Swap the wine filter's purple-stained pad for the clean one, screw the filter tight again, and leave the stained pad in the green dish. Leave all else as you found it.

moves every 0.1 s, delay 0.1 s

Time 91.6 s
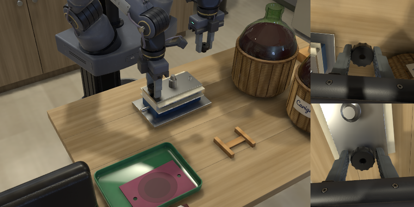C541 R496688483500600500560500420044e439595526 L538682533500600500585500553034e535596607

R500499501500444500500
R500500501500443500500
R500499501500444500500
R499499501500443500500e492506491
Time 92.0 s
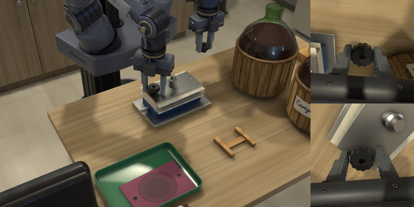C541 R496688483500600500600500491044e437596523 L538682533500600500585500553034e535596607

R499499501500443500500
R500500501500443500500
R500499501500444500500
R500499501500445500500
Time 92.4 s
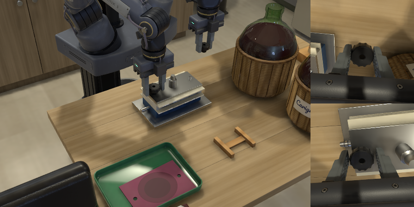C541 R496688483500600500573500568044e434599520 L538682533500600500585500553034e535596607

R500499501500443500500
R500500501500443500500
R500499501500443500500e493508491
R500499501500444500500
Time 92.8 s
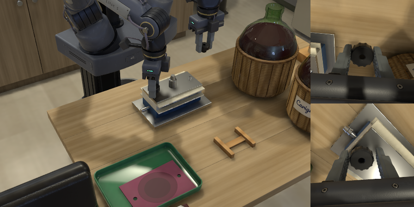C541 R496688483499600500497500600044e431601517 L538682533500600500585500553034e535596607

R499499501500444500500
R500499501500443500500
R500499501500443500500
R500499501500444500500
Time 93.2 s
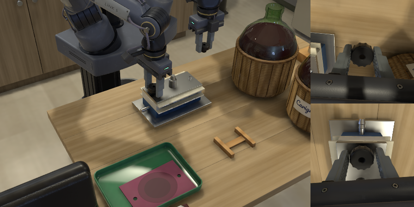C541 R496688483499600500424499565044e429604514 L538682533500600500585500553034e535596607

R500499501500443500500e492510491
R500500501500444500500
R499500501500444500500
R500499501500444500500
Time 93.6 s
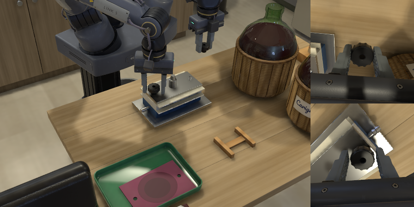C541 R496688483499600500400499497044e427607511 L538682533500600500585500553034e535596607

R500499501500443499500
R500499501500443499500
R500499501500448500478e494512490
R500499501500468500500
